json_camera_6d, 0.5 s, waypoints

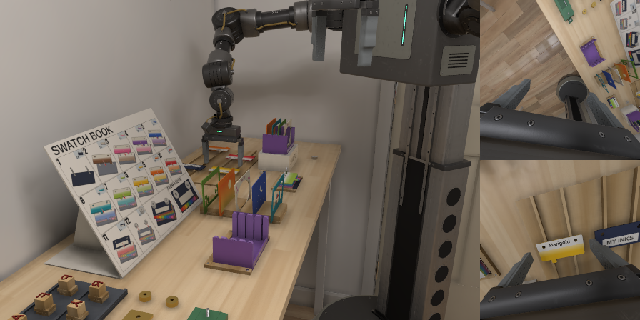R -56 3 1462, 0 95 31, -94 -10 32, 110. L 166 -172 727, 0 95 30, -44 -27 86, 110. Base. Camera 494, 0 -95 -30
{"right": {"position": [-0.056, 0.003, 1.462], "rotation": [-0.333, 0.291, -0.897, -0.943, -0.098, 0.318], "gripper": 0.110}, "left": {"position": [0.166, -0.172, 0.727], "rotation": [-0.899, 0.133, -0.418, -0.438, -0.270, 0.857], "gripper": 0.110}, "base": [0.000, 0.000, 0.000]}

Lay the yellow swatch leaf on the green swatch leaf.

{"right": {"position": [-0.056, 0.029, 1.468], "rotation": [-0.326, 0.291, -0.900, -0.946, -0.095, 0.311], "gripper": 0.110}, "left": {"position": [0.166, -0.172, 0.727], "rotation": [-0.899, 0.133, -0.417, -0.438, -0.271, 0.857], "gripper": 0.110}, "base": [0.000, 0.000, 0.000]}
